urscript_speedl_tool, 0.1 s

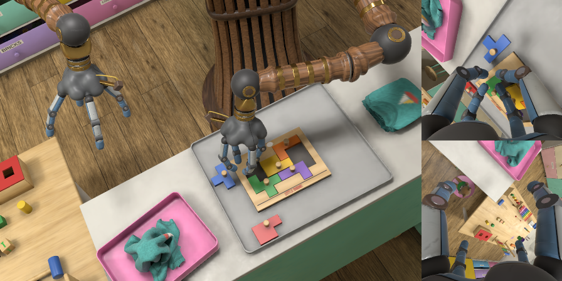R -527 1104 723, -16 91 -37, -86 -32 -40, 195, tips 0 -110 179, 109 0 179, 0 109 179, -109 0 179. L -116 1315 658, -15 91 -39, -43 29 85, 31, tips 0 25 179, 25 0 178, 0 -25 179, -25 0 179. Camera 2202, -14 86 49, 99 16 0

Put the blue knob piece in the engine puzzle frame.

speedl(in_tool([0.000, 0.000, 0.000, 0.00, 0.00, 0.00]), a=5) # right
rq_move(0) # right
set_thumb([0.000, 0.000, 0.000]) # right
set_index([0.000, 0.000, 0.000]) # right
set_middle([0.000, 0.000, 0.000]) # right
set_ring([0.000, 0.000, 0.000]) # right
speedl(in_tool([0.143, 0.071, 0.063, -0.10, 0.13, 0.36]), a=5) # left
rq_move(214) # left
set_thumb([0.000, 0.000, 0.000]) # left
set_index([0.000, 0.000, 0.000]) # left
set_middle([0.000, 0.000, 0.000]) # left
set_ring([0.000, 0.000, 0.000]) # left
